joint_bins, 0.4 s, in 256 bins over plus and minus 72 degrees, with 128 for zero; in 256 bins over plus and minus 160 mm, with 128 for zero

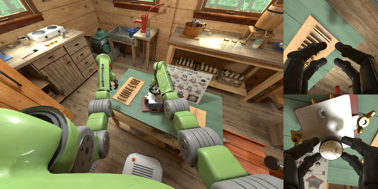R joints -22 53 6 39 139 121 70, 642 27 173, 0 0 -100, -1 100 0, 41, tips 18 -29 147, 18 29 146, -18 29 146, -18 -29 146. L joints 21 16 55 41 57 -144 -27, 563 382 220, 0 0 -100, -46 89 0, 14, tips 18 15 146, 18 -15 146, -18 -15 147, -18 15 147. Torso joints 796. Base. Camera 107 20 834, 58 14 -80, 24 -97 0

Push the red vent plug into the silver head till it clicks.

128 126 134 122 129 125 51 85 128 128 128 128 128 128 128 128 128 128 128 128 128 128 128 128 128 128 128 29 128 128 128 128 128 128 128 128 128 128 128 128 128 128 128 128
